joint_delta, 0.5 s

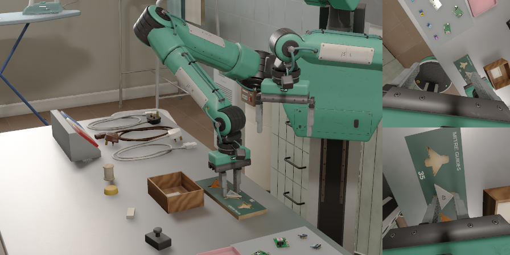R joints -50 138 32 125 101 -52 22, 463 -255 29, 0 1 -100, 67 -74 -1, 31. L joints 111 3 -90 70 109 -98 69, 598 -87 271, 0 0 -100, 0 -100 0, 110. Torso joints 519. Camera 2070 116 790, -91 -27 -33, -28 96 -2

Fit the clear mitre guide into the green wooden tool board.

R498499495505490506507496
